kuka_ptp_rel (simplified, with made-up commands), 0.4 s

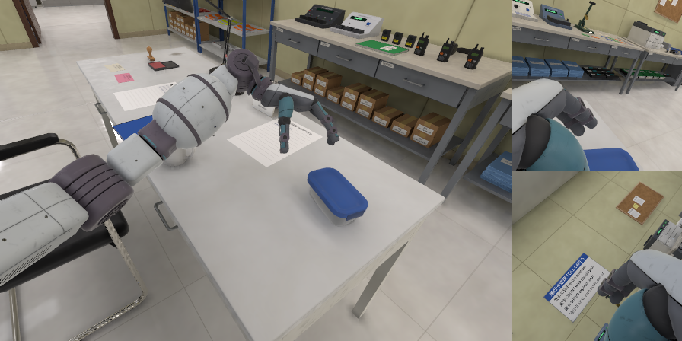R joints 68 16 -18 137 -19 -67 110, 743 -132 1160, 84 52 12, 49 -84 25, 119, tips 21 -14 152, 30 130 154, 6 130 155. L joints 95 42 -19 57 98 -85 -1, 900 406 936, -20 -75 -63, -95 30 -5, 114, tips 21 9 153, 30 -125 155, 6 -126 155. Torso joints 272. Camera 449 34 1294, 48 61 -63, 81 -59 4

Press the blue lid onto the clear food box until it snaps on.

END
